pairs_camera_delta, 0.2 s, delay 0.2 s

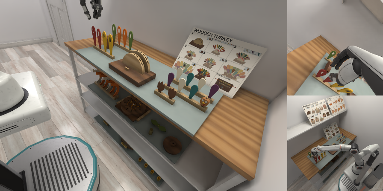R -338 -527 854, -8 75 65, 64 -47 61, 24, tips 21 43 177, 33 89 178, 9 89 178, -14 57 94, -31 56 85. Base. Camera 1297, 12 -75 -65

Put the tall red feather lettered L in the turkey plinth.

position x=-12 y=+6 z=+34 rotation rx=+1.8 ry=+0.6 rz=+0.5 grip=+1 thumb thumb_x=+0 thumb_y=+0 thumb_z=+0 index index_x=+0 index_y=+0 index_z=+0 middle middle_x=+0 middle_y=+0 middle_z=+0 ring ring_x=+0 ring_y=+0 ring_z=+0 little little_x=+0 little_y=+0 little_z=+0 | base forward=+0 left=+0 turn_left=+0.0
